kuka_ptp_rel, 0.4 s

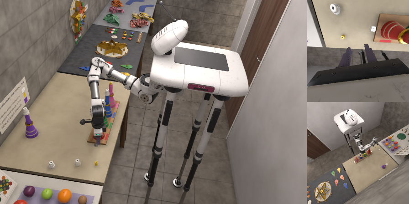R joints 18 104 -92 131 -80 80 -86, 486 266 149, 0 -1 -100, 29 -96 0, 40. Torso joints 664. Base. Camera 197 1242 1301, 0 -77 -63, -99 -10 12

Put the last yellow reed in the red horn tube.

PTP_REL {A1 -12.14, A2 -4.70, A3 -8.78, A4 -7.98, A5 -7.48, A6 -3.19, A7 1.65}
